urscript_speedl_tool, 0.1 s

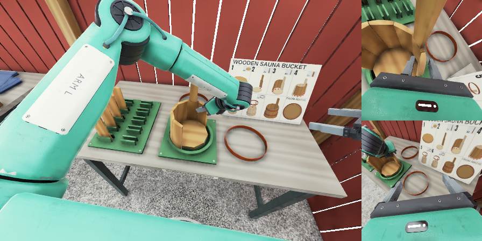R 448 325 302, -44 54 72, 85 1 52, 110. L 98 441 481, -46 72 52, 71 -6 71, 38. Base. Camera 1389, 0 74 67, 100 0 0

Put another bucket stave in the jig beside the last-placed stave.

speedl(in_tool([0.000, 0.000, 0.000, 0.00, 0.00, 0.00]), a=5) # right
rq_move(0) # right
speedl(in_tool([0.013, 0.004, -0.075, 0.00, 0.00, 0.00]), a=5) # left
rq_move(168) # left
set_base([0.000, 0.000, 0.00])
